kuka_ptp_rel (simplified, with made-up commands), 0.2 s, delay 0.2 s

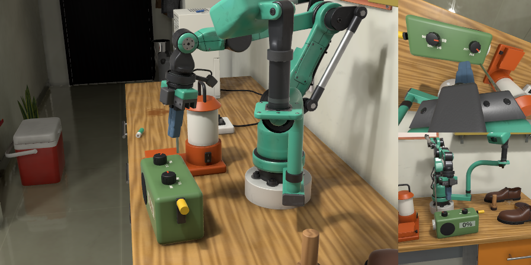R joints -28 -29 97 -4 82 -18, 205 96 1037, 16 1 -99, 72 -69 11, 0. Camera -6 994 1366, 17 -93 -34, -99 -17 -3

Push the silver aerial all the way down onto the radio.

PTP_REL {A1 0.58, A2 -0.18, A3 -5.93, A4 -0.20, A5 0.00, A6 -8.51}
GRIP(0.2)
